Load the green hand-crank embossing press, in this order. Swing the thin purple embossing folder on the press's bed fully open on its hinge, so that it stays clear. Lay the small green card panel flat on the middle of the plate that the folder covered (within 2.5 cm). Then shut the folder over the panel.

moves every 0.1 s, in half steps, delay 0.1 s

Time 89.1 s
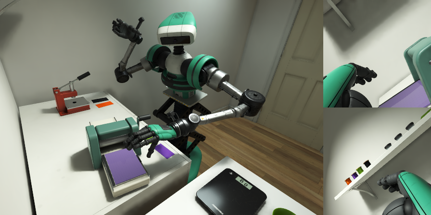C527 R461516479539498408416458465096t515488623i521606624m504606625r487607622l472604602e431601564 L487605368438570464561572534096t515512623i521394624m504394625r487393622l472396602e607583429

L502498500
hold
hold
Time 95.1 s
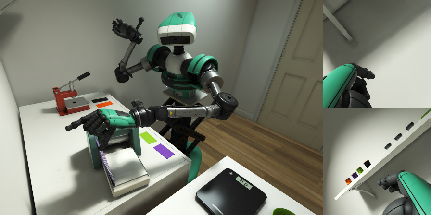C527 R461516479539498408416458465096t515488623i521606624m504606625r487607622l472604602e431601564 L452582350432561460553579531072t515513623i515395624m506457574r490460567l478461561e571583416

L522508519504500497500t500483501i500511501
L542514537507500493500t500485497i500511497
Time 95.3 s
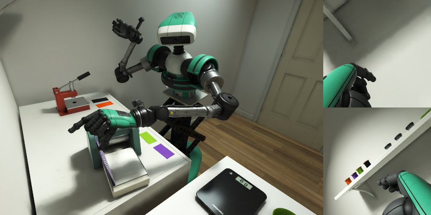C527 R461516479539498408416458465096t515488623i521606624m504606625r487607622l472604602e431601564 L454582352433563461554578532056t515502624i515405626m506457574r490460566l479461560e573583416

L558526555509500489500t500489492i500511490
L571534565512500485500t501488484i501513484
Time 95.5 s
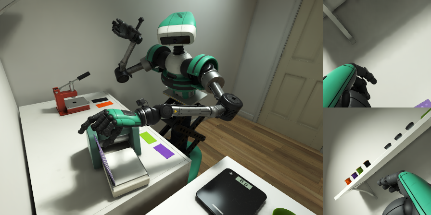C527 R461516479539498408416458465096t515488623i521606624m504606625r487607622l472604602e431601564 L459585357435566463557575534044t515494621i515413622m506456574r490460566l479461559e580583418

L576542570514500484500t502486493i501511497m500500499r500500499
L576546572516500484500t500501499i500499499m500500499r501500500
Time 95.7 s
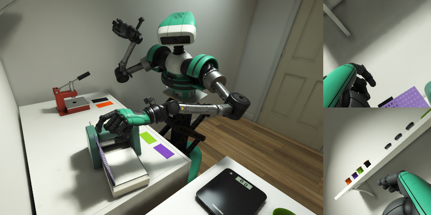C527 R461516479540498408416458465096t515488623i521606624m504606625r487607622l472604602e431601564 L467589364439571466561570538032t516485612i516420613m506456574r490459566l479461559e590581420

L574548571516500484500t499499495i500501495m500500499
L574548571514500484500t499492495i501510494m500500499r500500499l500500499
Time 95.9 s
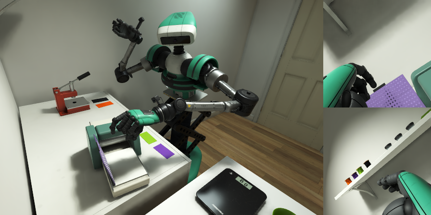C527 R461516479539498408416458465096t515488623i521606624m504606625r487607622l472604602e431601564 L474594371443576469564565541034t516486614i515420615m506456574r490460566l479461559e598576423

L576548572514500484500t499502498i500499498m500500501r499500500l500500501
L576548574514500484500t500500499i500499500m500500501l500500501
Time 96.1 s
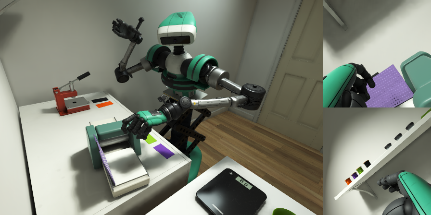C527 R461516479539498408416458465096t515488623i521606624m504606625r487607622l472604602e431601564 L482599378447580473568559544024t515480610i516426611m506456573r490460565l479461559e605569426

L574550573516500482500t501494499i501507496m500500499r500500499l500500499
L570552575516500482500t500502498i500498498m500500501r501500500l501500500e541436541
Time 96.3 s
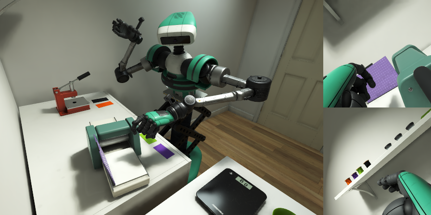C527 R461516479539498408416458465096t515488623i521606624m504606625r487607622l472604602e431601564 L489604386452585476571553547028t515483610i516424610m506456574r490460566l478461560e610560430

L565552578516500482500t500498500i500502499m500500499l500500499
L557552581518500482500t500505498i499494499m500500501r500500501l500500501
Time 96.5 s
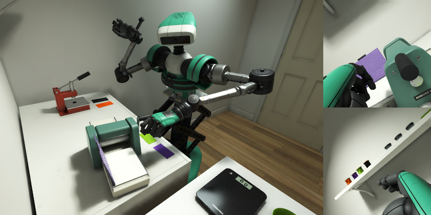C527 R461516479539498408416458465096t515488623i521606624m504606625r487607622l472604602e430601563 L496609394457588481574546549027t516482609i516424610m506457574r491460566l479461559e614555434

L548554586519498480500
L533558591521498476500
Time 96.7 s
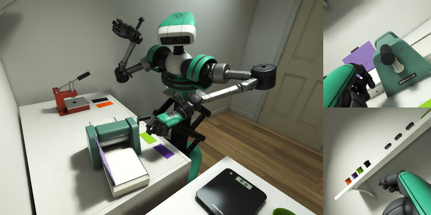C527 R461516479539498408416458465096t515488623i521606624m504606625r487607622l472604602e430601563 L501615402463592486576538552029t516483608i516423608m506456574r490460566l478461560e616551437

L515556590523500473500
L489548573524500471500
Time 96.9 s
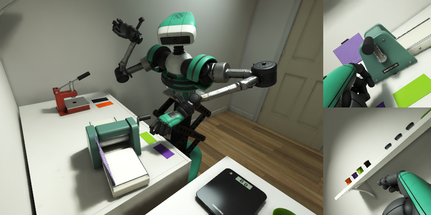C527 R461516479539498408416458465096t515488623i521606624m504606625r487607622l472604602e430601563 L503621412472596493579527555030t516484607i516422608m506456574r490460566l478461560e615550437

L467538552524500471500
L456528527521500474500
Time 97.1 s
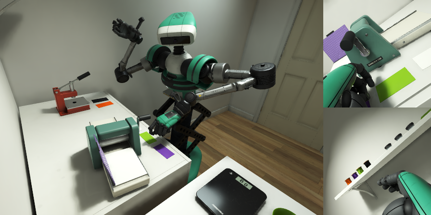C527 R461516479539498408416458465096t515488623i521606624m504606625r487607622l472604602e430601563 L501625418481598501581515557030t516484607i516422608m506456574r490460566l478461560e611556432

L457518509519500478500
L464510496514500486500
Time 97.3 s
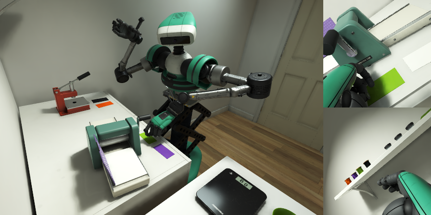C527 R461516479539498408416458465096t515488623i521606624m504606625r487607622l472604602e430601563 L497627419489599508582504558030t516484607i516422608m506456574r490460566l478461560e607567427

L475504493509500491500
L486502496503500494500
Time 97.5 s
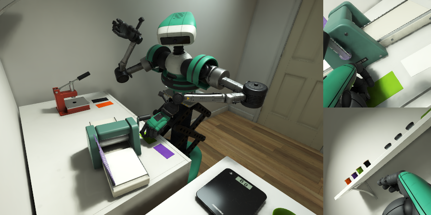C527 R461516479539498408416458465096t515488623i521606624m504606625r487607622l472604602e430601563 L494628418493599512582499558030t516484607i516422608m506456574r490460566l478461560e603573425

L494500499
hold
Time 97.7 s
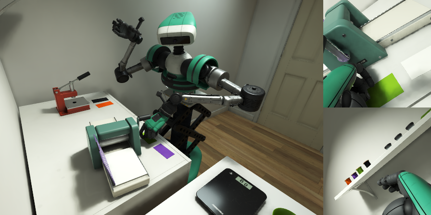C527 R461516479539498408416458465096t515488623i521606624m504606625r487607622l472604602e430601563 L493628418494599512582498558030t516484607i516422608m506456574r490460566l478461560e602575425

hold
hold
L496500498
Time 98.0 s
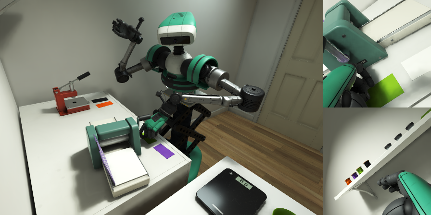C527 R461516479539498408416458465096t515488623i521606624m504606625r487607622l472604602e430601563 L493628418494599512582498558030t516484607i516422608m506456574r490460566l478461560e602575425

L493502495
L491502495
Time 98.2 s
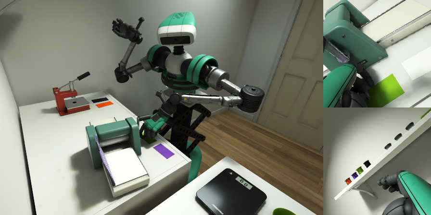C527 R461516479539498408416458465096t515488623i521606624m504606625r487607622l472604602e430601563 L493628418494599512581498558030t516484607i516422608m506456574r490460566l478461560e601577424

L491502495
L493502495
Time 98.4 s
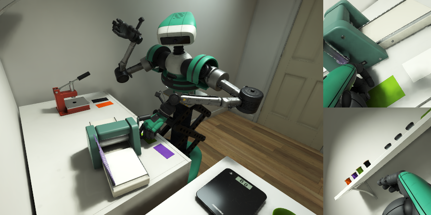C527 R461516479539498408416458465096t515488623i521606624m504606625r487607622l472604602e430601563 L492628417494599512582498558030t516484607i516422608m506456574r490460566l478461560e600578424

L495502495
L498504500
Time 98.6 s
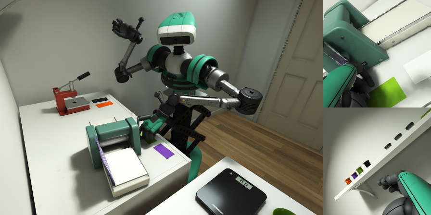C527 R461516479539498408416458465096t515488623i521606624m504606625r487607622l472604602e430601563 L491629417494599512581498558030t516484607i516422608m506456574r490460566l478461560e600579424

L500508500
L502510502
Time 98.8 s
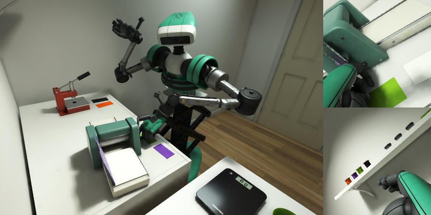C527 R461516479539498408416458465096t515488623i521606624m504606625r487607622l472604602e430601563 L491630417494599512581498558030t516484607i516422608m506456574r490460566l478461560e600579424

L500512500
L500512500
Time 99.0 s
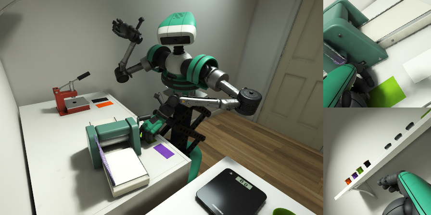C527 R461516479539498408416458465096t515488623i521606624m504606625r487607622l472604602e430601563 L491630417494599511581499558030t516484607i516422607m506456574r490460566l478461560e600579424

L500500500
Li500499501
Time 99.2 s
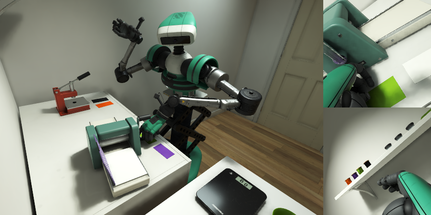C527 R461516479539498408416458465096t515488623i521606624m504606625r487607622l472604602e431601563 L491630417494599511581498558030t516484607i516422607m506456574r490460566l478461560e600580424

L500500500t500501500
hold
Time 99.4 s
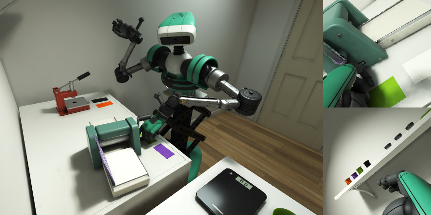C527 R461516479539498408416458465096t515488623i521606624m504606625r487607622l472604602e430601563 L491630417494599511581498558030t516484607i516422607m506456574r490460566l478461560e600579424

hold
L500500500
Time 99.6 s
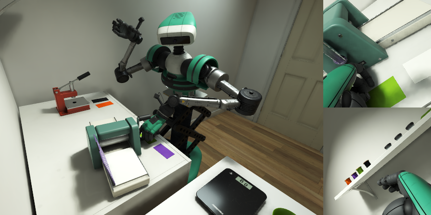C527 R461516479539498408416458465096t515488623i521606624m504606625r487607622l472604602e430601563 L491630417494599511581498558031t516485607i516422608m506456574r490460566l478461560e600579424

hold
hold
L500502500
Li499498500
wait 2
L500504500500502502500
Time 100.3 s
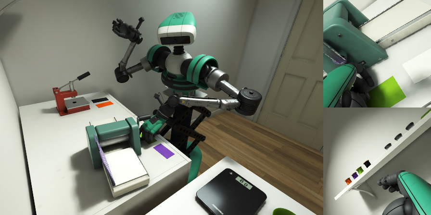C527 R461516479539498408416458465096t515488623i521606624m504606625r487607622l472604602e430601563 L491630417494599511581498558031t516485607i516421607m506456574r490460566l478461560e600579424

hold
L502504500500500502500
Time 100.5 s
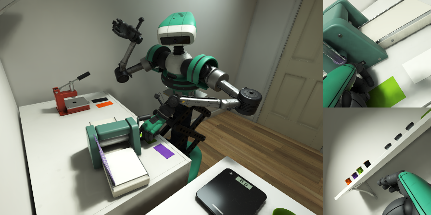C527 R461516479539498408416458465096t515488623i521606624m504606625r487607622l472604602e430601563 L491630417493599511582499557031t516485607i516421608m506456574r490460566l478461560e600579424

Li500500501
hold
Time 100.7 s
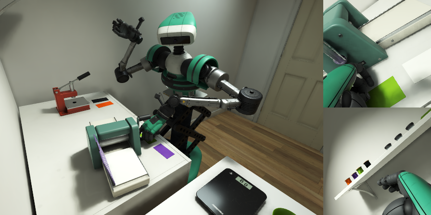C527 R461516479539498408416458465096t515488623i521606624m504606625r487607622l472604602e430601563 L491630417492599511582500558031t516485607i516420608m506456574r490460566l478461560e600578424

L500504500
Lt500497499i500503500
Lt500495499i500505500
Li501505500
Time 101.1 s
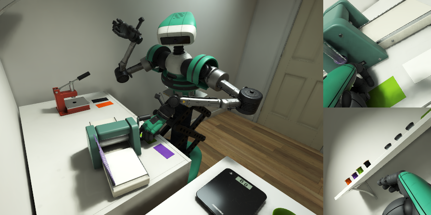C527 R461516479539498408416458465096t515488623i521606624m504606625r487607622l472604602e430601563 L491630417492599511582500558030t516484607i516421608m506456574r490460566l478461560e600579424

L502502502t501495500i501505500
L502500502i501505500
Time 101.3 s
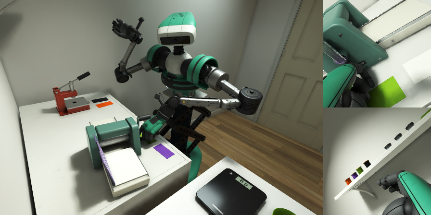C527 R461516479539498408416458465096t515488623i521606624m504606625r487607622l472604602e430601563 L491630416492599511582500558026t516481606i516424608m506456574r490460566l478461560e600579424

Lt500501500i500502500
L500502500t499498499i500504499m500500498r500500498l501500498
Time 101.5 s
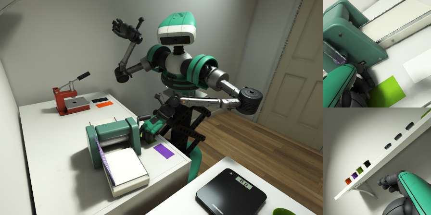C527 R461516479539498408416458465096t515488623i521606624m504606625r487607622l472604602e430601563 L491630417492599511582500558025t517480607i517425608m506456574r490460566l478461560e601578424

Lm500500497r500500497
Lt500495499i500504499l501500497
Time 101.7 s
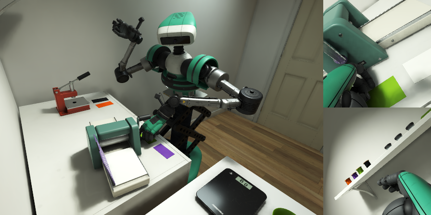C527 R461516479539498408416458465096t515488623i521606624m504606625r487607622l472604602e430601563 L491630417492599511582500558025t516481606i516426608m506456573r490460565l479461559e601578424

Lm500500497r500500497
L500502500m500500497r500500497l500500498
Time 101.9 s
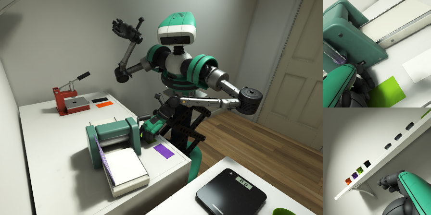C527 R461516479539498408416458465096t515488623i521606624m504606625r487607622l472604602e430601563 L491630417492599511582500558025t516481607i516425608m506456571r490460563l479461557e601578424

Lt500496499m500500497l500500498
Lm500500497r500500497l500500498
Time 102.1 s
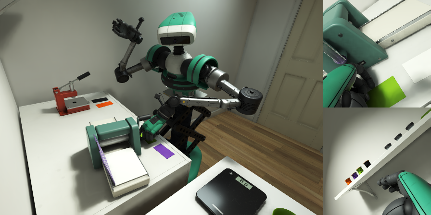C527 R461516479539498408416458465096t515488623i521606624m504606625r487607622l472604602e430601563 L491630417492599511582500558025t516481607i516425608m506456568r490460561l479461555e600579424

hold
Lm500500497r500499497l500499498
L500500500
L500498500
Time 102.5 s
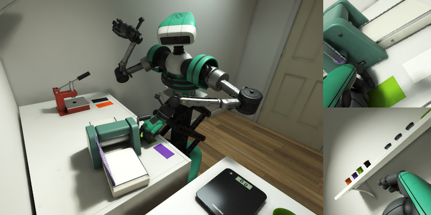C527 R461516479539498408416458465096t515488623i521606624m504606625r487607622l472604602e430601563 L491630417492599511582500558025t516481607i516425608m506456566r490459559l479460554e600579424

L502496502m500499499r499499499l500499499
L507494505
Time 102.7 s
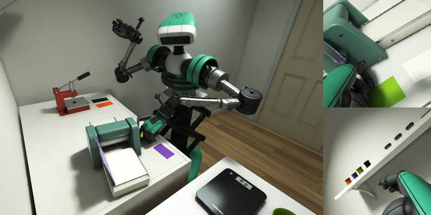C527 R461516479539498408416458465096t515488623i521606624m504606625r487607622l472604602e430601563 L491630417492599511582500558025t516481607i516425608m506456565r490459558l478460553e601578424

L513492510
L522488515
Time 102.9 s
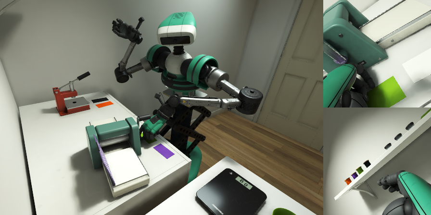C527 R461516479539498408416458465096t515488623i521606624m504606625r487607622l472604602e430601563 L492630417492599511582500558026t516481607i516425608m506455565r490458558l478459553e602576425

L530484516
L547480512
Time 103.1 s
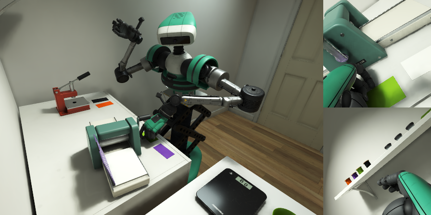C527 R461516479539498408416458465096t515488623i521606624m504606625r487607622l472604602e430601563 L494629419492599511582500558026t516481607i516425608m506455565r490458558l478459553e604572426

L557476499
L555478464500502500500
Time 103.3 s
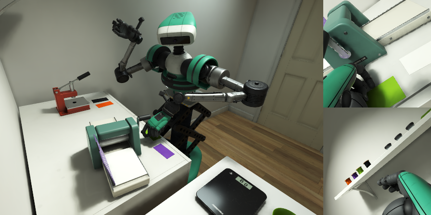C527 R461516479539498408416458465096t515488623i521606624m504606625r487607622l472604602e430601563 L499627420493599511582500557026t516481607i516425608m506455565r490458558l478459553e609561429

L543482429500504500500
L520482404502506500500
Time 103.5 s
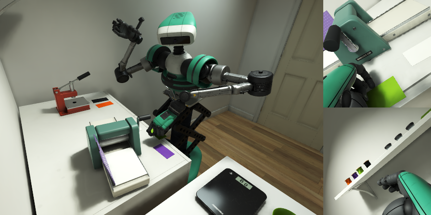C527 R461516479539498408416458465096t515488623i521606624m504606625r487607622l472604602e430601563 L504625416493599511582500557026t516481607i516425608m506455565r490458558l478459553e611554432

L501478395502506500500
L484470395500506500500
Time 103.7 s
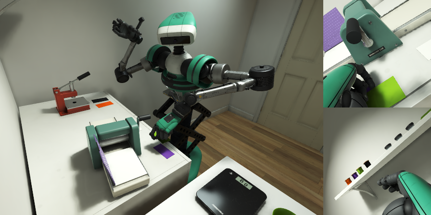C527 R461516479539498408416458465096t515488623i521606624m504606625r487607622l472604602e430601563 L506623405493599511584500555026t516481607i516425608m506455565r490458558l478459553e610556431

L474464398500506500500
L461460403500506500500
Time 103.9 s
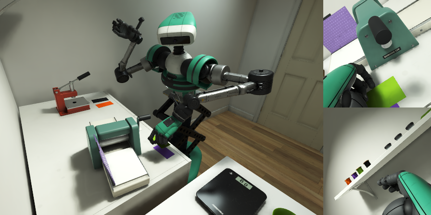C527 R461516479539498408416458465096t515488623i521606624m504606625r487607622l472604602e430601563 L504619395493599512585500553026t516481607i516425608m506455565r490458558l478459553e607564428

L453462408498506500500
L442474414498508498500e398600463
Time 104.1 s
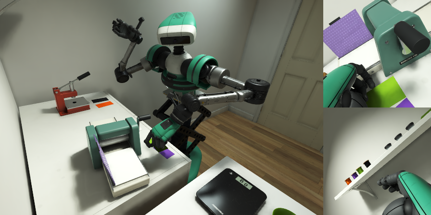C527 R461516479539498408416458465096t515488623i521606624m504606625r487607622l472604602e430601563 L500615385493599512586500551026t516481607i516425608m506455565r490458558l478459553e600577423

L433486421498508498500
L427500435498506500500
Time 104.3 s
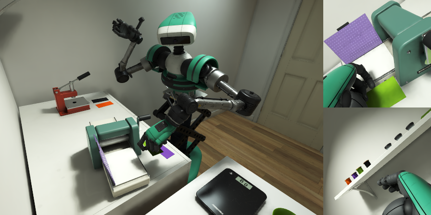C527 R461516479539498408416458465096t515488623i521606624m504606625r487607622l472604602e431601564 L495613376493599513587499549026t516481607i516425608m506455565r490458558l478459553e588585420

L432510447496504500500
L438516460496504500500
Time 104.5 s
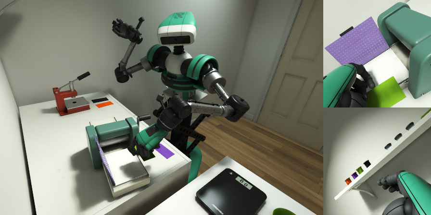C527 R461516479539498408416458465096t515488623i521606624m504606625r487607622l472604602e431601564 L487614370494599514588499547026t516481607i516425608m506455565r490458558l478459553e577588418

L445518471
L456522483496502500500
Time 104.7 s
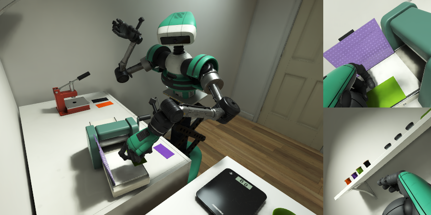C527 R461516479539498408416458465096t515488623i521606624m504606625r487607622l472604602e431601564 L481615366494599514589499545026t516481607i516425608m506455565r490458558l478459553e569589418

L469522492
L482520496
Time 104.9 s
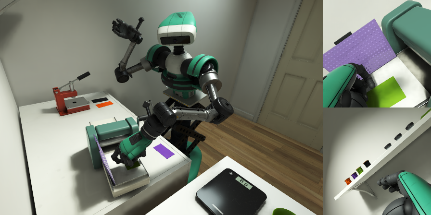C527 R461516479539498408416458465096t515488623i521606624m504606625r487607622l472604602e431601564 L477618364494599513589499545026t516481607i516425608m506455565r490458558l478459553e566590418

L492516499
hold
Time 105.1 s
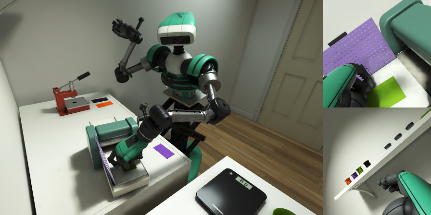C527 R461516479539498408416458465096t515488623i521606624m504606625r487607622l472604602e431601564 L475620364494599513589499545026t516481607i516425608m506455565r490458558l478459553e565590418

hold
L500500500
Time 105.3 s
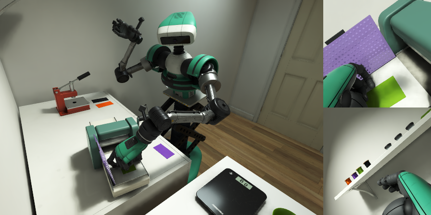C527 R461516479539498408416458465096t515488623i521606624m504606625r487607622l472604602e431601564 L475621364494599512589500545026t516481607i516425608m506455565r490458558l478459553e565590418

hold
hold
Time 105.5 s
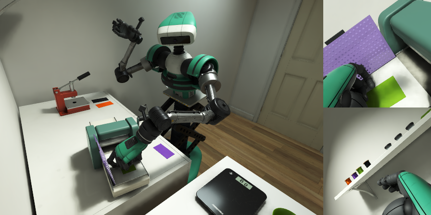C527 R461516479539498408416458465096t515488623i521606624m504606625r487607622l472604602e431601564 L475621364494599512589500545026t516481607i516425608m506455565r490458558l478459553e565591418

hold
Lt500498499i501502499
Lt500501500i500501500
Lt499501500i500499500
Lt499502500i500498500
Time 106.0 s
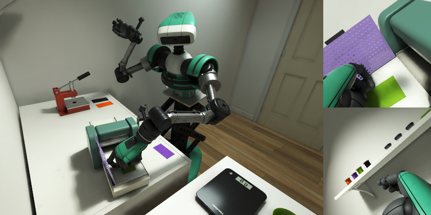C527 R461516479539498408416458465096t515488623i521606624m504606625r487607622l472604602e431601564 L475621364494599512589500545026t516481606i516425608m506455565r490458558l478459553e565591418

Lt500503501i500497500
Li499497500
